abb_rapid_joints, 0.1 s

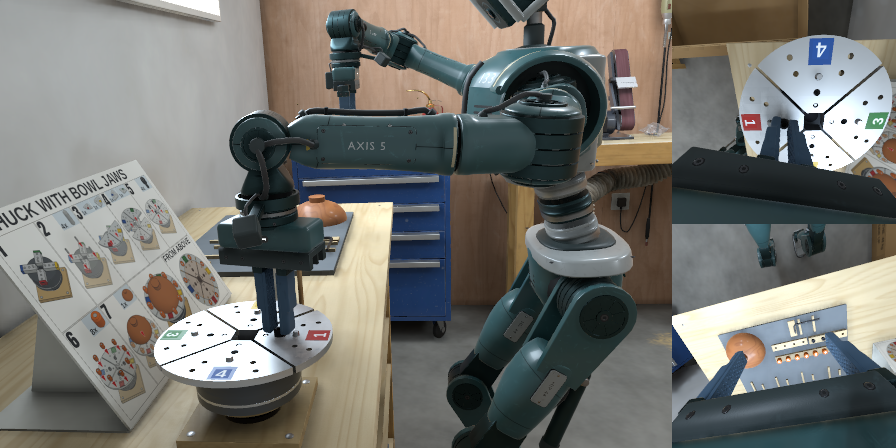R joints 116 33 -90 103 -66 98 -108, 402 -108 283, 0 0 -100, 0 100 0, 110. L joints 79 79 -74 73 87 -94 -111, 420 587 125, 0 0 -100, 97 -24 0, 11. Torso joints 406. Base. Camera 262 1182 403, 14 -96 -26, -99 -12 -6
T_ROB_R: MoveAbsJ [115.9,33.5,-90.1,103.4,-65.5,98.5,-108.1], vmax, fine, tool0;
T_ROB_R: g_MoveTo 110.0;
T_ROB_L: MoveAbsJ [79.0,79.3,-74.1,72.7,86.5,-94.3,-110.8], vmax, fine, tool0;
T_ROB_L: g_MoveTo 11.3;
Set_torso [406.0];
Set_base [0.0,0.0,0.0];

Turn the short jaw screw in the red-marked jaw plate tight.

T_ROB_L: MoveAbsJ [79.1,79.3,-74.1,72.7,86.5,-94.5,-111.3], vmax, fine, tool0;
T_ROB_L: g_MoveTo 26.3;
Set_base [0.0,-0.1,0.0];
